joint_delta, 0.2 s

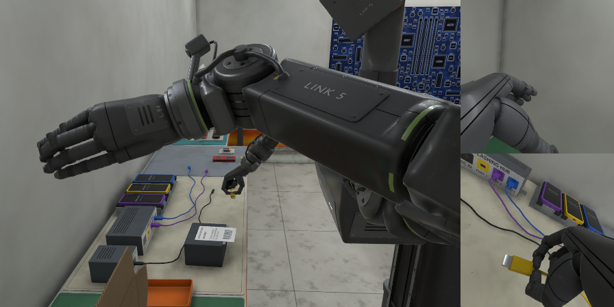R joints 43 101 -94 99 5 3 100, 334 -534 76, 4 17 -98, 98 -20 1, 0, tips 14 32 90, 19 44 91, 5 37 54, -8 34 48, -18 34 43. L joints 9 108 22 138 61 -63 130, 464 274 541, 70 -44 -57, -63 -75 -19, 81, tips 13 10 103, 18 -89 104, 3 -89 105, -11 -90 102, -24 -88 86. Torso joints 816. Base. Camera 280 681 681, 5 -94 -34, -100 -5 -1

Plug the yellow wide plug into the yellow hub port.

R548485485516570487555500t501508495i499493496m500500499r499501499l500501500 L501499500500501500499500 B500500500
